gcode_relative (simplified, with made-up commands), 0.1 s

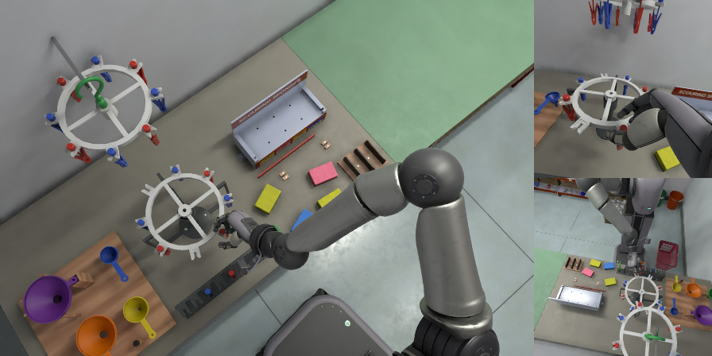R 503 -12 184, 26 59 -76, 92 -40 0, 12, tips 13 22 104, 13 57 105, 5 37 61, -8 34 55. Base. Camera 331 9 1092, 21 -20 -96, -70 -72 0

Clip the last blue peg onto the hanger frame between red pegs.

G91 G1 X-9.5 Y14.9 Z-6.4 A-0.1 B0.2 C-2.8 S12.7
